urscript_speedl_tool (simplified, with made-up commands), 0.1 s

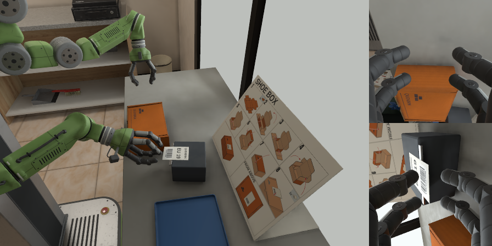R -107 575 556, 90 43 -3, -43 90 1, 24, tips 19 -20 146, 18 20 146, -18 20 146, -18 -20 146. L -200 541 974, 6 95 -30, 98 0 19, 48, tips 18 32 147, 18 -32 147, -18 -32 147, -18 32 146. Base. Camera 658, -1 63 78, 100 2 0

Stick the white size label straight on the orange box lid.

right: speedl(in_tool([-0.004, -0.017, 0.067, 0.00, 0.00, 0.00]), a=5)
right: rq_move(218)
right: set_thumb([0.000, 0.016, -0.001])
right: set_index([0.000, -0.022, 0.007])
right: set_middle([0.000, -0.028, 0.007])
right: set_ring([0.000, 0.022, 0.007])
left: speedl(in_tool([0.000, 0.000, 0.000, 0.00, 0.00, 0.00]), a=5)
left: rq_move(159)
left: set_thumb([0.000, 0.000, 0.000])
left: set_index([0.000, 0.000, 0.000])
left: set_middle([0.000, 0.000, 0.000])
left: set_ring([0.000, 0.000, 0.000])
set_base([0.000, 0.000, 0.00])
